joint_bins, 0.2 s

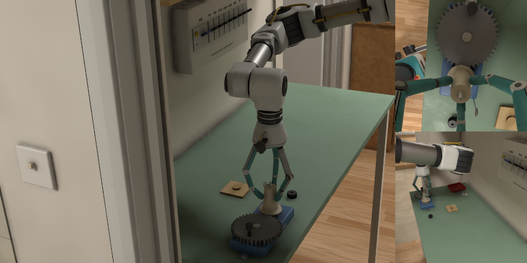R joints 74 26 -90 97 -106 85 -58, 449 0 85, 0 -1 -100, 64 -77 0, 31, tips 0 -22 199, 19 11 199, -18 10 199. Torso joints 481. Base. Camera 562 1262 844, 4 -91 -42, -100 -2 -6

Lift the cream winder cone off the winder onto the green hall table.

128 128 128 128 128 128 128 19 128 134 126 121 124 125 135 125 125 128 128 128 128
